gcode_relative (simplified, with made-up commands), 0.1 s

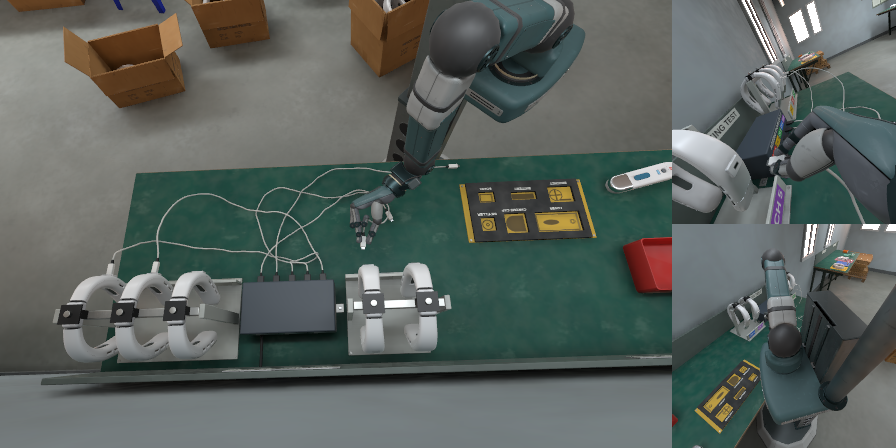R 60 -522 163, 54 -74 -40, -82 -57 -6, 2, tips 11 31 125, 17 53 126, 7 44 67. Base. Camera 208 -730 989, -25 22 -94, 72 70 -3

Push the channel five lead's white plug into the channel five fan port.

G91 G1 X-3.7 Y-3.4 Z-15.6 A2.0 B1.4 C0.3 S0.0
